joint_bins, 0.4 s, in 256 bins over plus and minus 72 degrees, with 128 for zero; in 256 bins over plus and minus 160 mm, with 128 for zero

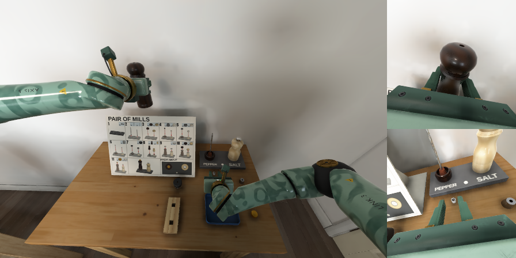R joints 71 25 -116 109 29 -101 -34, 480 -98 45, 82 -3 -57, -3 -100 0, 30. L joints 110 48 -98 117 48 -82 -70, 622 197 423, 96 0 -27, 0 -100 0, 45. Torso joints 336. Base. Camera 152 1 602, 76 1 -65, 1 -100 0

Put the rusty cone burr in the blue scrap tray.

155 135 111 120 105 190 102 70 128 128 128 128 128 128 128 69 127 128 128 128
